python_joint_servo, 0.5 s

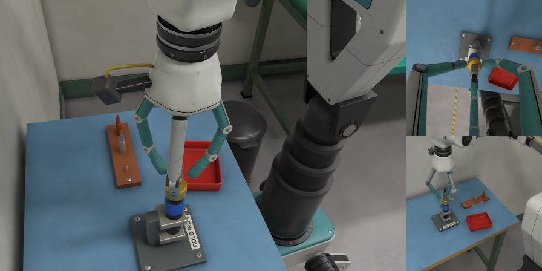R joints 104 4 -78 110 101 -99 -137, 428 167 170, 0 0 -100, -43 -90 0, 33, tips 0 -23 199, 20 11 199, -20 11 199. Torso joints 258. Camera 543 452 565, -32 -63 -71, -93 36 10
arm.servo_j([1.820, 0.066, -1.365, 1.922, 1.762, -1.726, -2.388])
arm.gripper.move(0.033)
arm.move_thumb(0.000, -0.023, 0.199)
arm.move_index(0.020, 0.011, 0.199)
arm.move_middle(-0.020, 0.011, 0.199)
torso.move(0.258)

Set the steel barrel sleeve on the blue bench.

arm.servo_j([1.840, 0.068, -1.369, 1.919, 1.780, -1.716, -2.369])
arm.gripper.move(0.031)
arm.move_thumb(0.000, -0.020, 0.199)
arm.move_index(0.017, 0.010, 0.199)
arm.move_middle(-0.017, 0.010, 0.199)
torso.move(0.257)
